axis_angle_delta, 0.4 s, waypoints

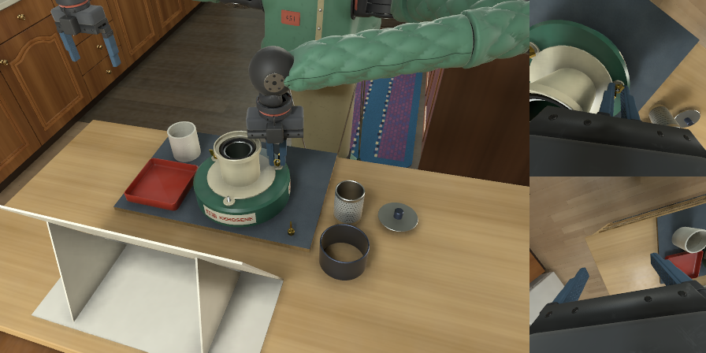R 653 -387 224, 0 0 -100, 0 100 0, 110. L 741 103 90, 0 0 -100, -29 96 0, 12. Camera 1367 336 663, -67 -29 -68, -34 94 -6

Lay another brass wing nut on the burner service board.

right position: 0.0 0.0 0.0; rotation: -0.70 -0.71 0.03 0.1
left position: -0.1 0.0 1.7; rotation: 0.10 0.16 -0.98 0.3; gripper: 0.0
